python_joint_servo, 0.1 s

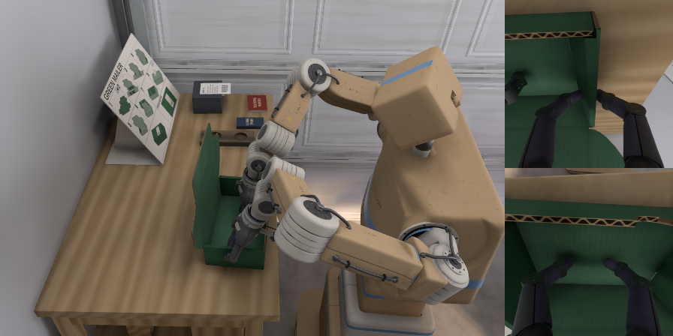R joints 122 -8 -120 82 -60 20 91, 459 -41 840, 21 1 -98, 0 100 1, 46, tips 0 -32 146, 0 30 146. L joints 122 9 -110 102 -70 0 92, 473 112 873, 41 0 -91, 0 100 0, 14, tips 0 15 144, 0 -15 145. Torso joints 366. Base. Camera 352 833 1825, 6 -74 -67, -100 -9 1
right.servo_j([2.130, -0.132, -2.089, 1.427, -1.043, 0.344, 1.583])
right.gripper.move(0.046)
right.move_thumb(0.000, -0.032, 0.146)
right.move_index(0.000, 0.030, 0.146)
left.servo_j([2.130, 0.158, -1.920, 1.776, -1.223, -0.008, 1.607])
left.gripper.move(0.014)
left.move_thumb(0.000, 0.015, 0.144)
left.move_index(0.000, -0.015, 0.145)
torso.move(0.366)
base.move(0.000, 0.000, 0.000)

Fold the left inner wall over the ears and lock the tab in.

right.servo_j([2.128, -0.132, -2.092, 1.421, -1.041, 0.346, 1.579])
right.gripper.move(0.045)
right.move_thumb(0.000, -0.031, 0.146)
left.servo_j([2.110, 0.161, -1.948, 1.881, -1.220, -0.169, 1.699])
left.gripper.move(0.000)
left.move_thumb(0.000, 0.002, 0.139)
left.move_index(0.000, 0.003, 0.138)
